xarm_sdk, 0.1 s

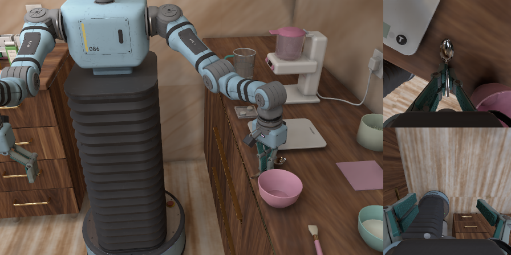R 553 -212 83, 0 0 -100, 0 -100 0, 120. L 482 467 20, -7 10 -99, 86 51 0, 5. Camera 1243 185 640, -84 7 -53, 9 100 -1
right.set_servo_cartesian([552.6, -211.9, 83.0, 180.0, 0.1, 0.0])
right.set_gripper_position(850)
left.set_servo_cartesian([481.6, 466.5, 20.4, -179.7, -6.9, 120.6])
left.set_gripper_position(36)

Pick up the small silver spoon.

right.set_servo_cartesian([552.4, -212.2, 82.9, 180.0, 0.0, 0.0])
left.set_servo_cartesian([483.1, 464.5, 22.1, -179.7, -6.9, 116.3])
left.set_gripper_position(0)
